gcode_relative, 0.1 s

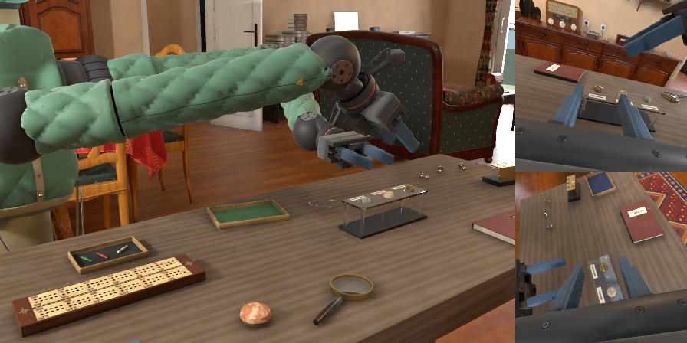R 885 497 159, 16 72 -68, 98 -22 0, 50. L 803 541 95, 99 -8 -11, -8 -100 0, 50. Camera 1414 -247 370, -75 59 -29, 62 78 0

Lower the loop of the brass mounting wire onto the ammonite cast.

T1 G91 G1 X-0.2 Y-0.5 Z-0.1
